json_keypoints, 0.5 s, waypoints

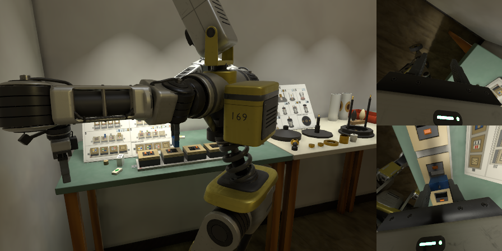R 305 -97 115, 0 0 -100, 81 -59 0, 44. L 380 351 101, 0 0 -100, 91 -42 0, 59. Base. Camera -320 678 429, 56 -79 -26, -82 -58 -2
{"right": {"points": [305.7, -97.5, 234.9, 279.6, -78.4, 115.0, 331.3, -116.1, 114.8]}, "left": {"points": [379.7, 351.2, 221.2, 415.5, 334.2, 101.3, 343.8, 367.4, 101.2]}, "base": [0.0, 0.0, 0.000]}

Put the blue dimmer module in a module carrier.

{"right": {"points": [304.6, -89.1, 232.9, 283.5, -71.8, 113.1, 324.7, -105.0, 112.8]}, "left": {"points": [379.6, 350.6, 221.5, 415.7, 334.0, 101.5, 343.9, 367.1, 101.4]}}
